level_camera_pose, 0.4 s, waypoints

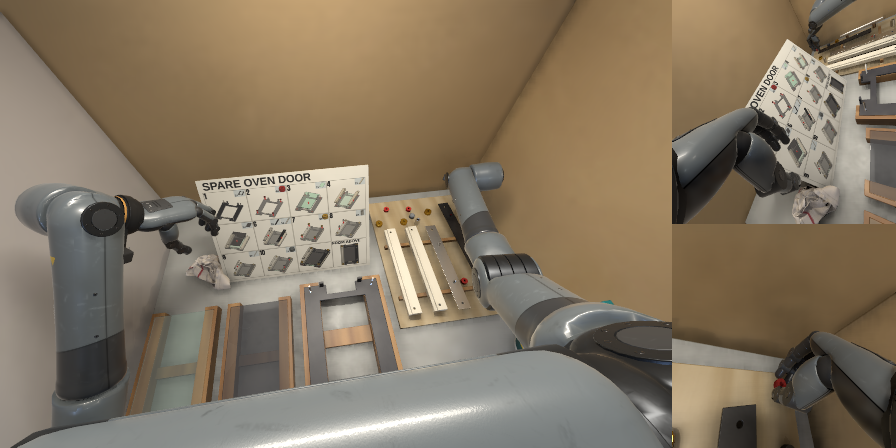R 422 678 596, 0 100 0, 37 0 93, 12, tips 16 30 124, 25 59 125, 6 58 125, -13 40 66. L -295 468 289, 0 100 1, -60 1 -80, 45, tips 17 -16 124, 26 -78 124, 6 -78 124, -15 -78 121. Base. Camera 675, 0 82 57, 100 0 0
R606670399500600500537500593012t500500500i500500500m500500500r500500500 L426617322500600501440501420045t500500500i500500500m500500500r500500500 B500500500

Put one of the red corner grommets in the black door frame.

R606666399501600500537500593000t501509498i500499499m500497499r500500495
